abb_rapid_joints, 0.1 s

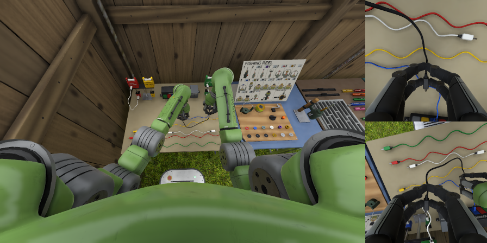R joints -3 -26 86 49 55 -141 -24, 475 -180 190, 1 0 -100, 16 99 1, 0, tips 18 -3 147, 18 6 148, -18 11 145, -18 -11 145. L joints -26 5 57 25 36 -108 -22, 507 -16 60, -3 -1 -100, -14 99 0, 0, tips 18 3 146, 18 -5 147, -18 -11 145, -18 11 145. Torso joints 790. Base. Camera 96 -3 816, 45 -2 -90, -4 -100 0
T_ROB_R: MoveAbsJ [-2.6,-25.8,86.3,49.3,54.6,-140.6,-23.6], vmax, fine, tool0;
T_ROB_R: g_MoveTo 0.0;
T_ROB_R: Set_thumb [18.4,-2.9,146.8];
T_ROB_R: Set_index [18.4,6.0,147.7];
T_ROB_R: Set_middle [-18.4,11.0,145.4];
T_ROB_R: Set_ring [-18.4,-10.6,145.0];
T_ROB_L: MoveAbsJ [-26.0,4.6,57.5,25.4,35.7,-107.9,-21.7], vmax, fine, tool0;
T_ROB_L: g_MoveTo 0.0;
T_ROB_L: Set_thumb [17.9,2.9,146.3];
T_ROB_L: Set_index [18.4,-5.4,147.1];
T_ROB_L: Set_middle [-18.4,-10.7,145.5];
T_ROB_L: Set_ring [-18.4,10.8,145.1];
Set_torso [789.8];
Set_base [0.0,0.0,0.0];

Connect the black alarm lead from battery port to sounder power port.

T_ROB_R: MoveAbsJ [-5.0,-23.2,84.6,48.5,55.1,-141.0,-28.5], vmax, fine, tool0;
T_ROB_R: g_MoveTo 0.3;
T_ROB_R: Set_thumb [18.3,37.4,112.2];
T_ROB_R: Set_index [18.4,-46.4,93.6];
T_ROB_R: Set_middle [-18.4,-39.0,101.4];
T_ROB_R: Set_ring [-18.4,38.6,100.9];
T_ROB_L: MoveAbsJ [-25.4,8.2,53.4,24.8,35.0,-106.9,-30.4], vmax, fine, tool0;
T_ROB_L: g_MoveTo 0.1;
T_ROB_L: Set_thumb [18.0,-35.8,113.5];
T_ROB_L: Set_index [18.4,47.1,94.0];
T_ROB_L: Set_middle [-18.4,40.2,100.5];
T_ROB_L: Set_ring [-18.4,-39.1,100.2];
Set_base [-0.1,0.0,0.0];
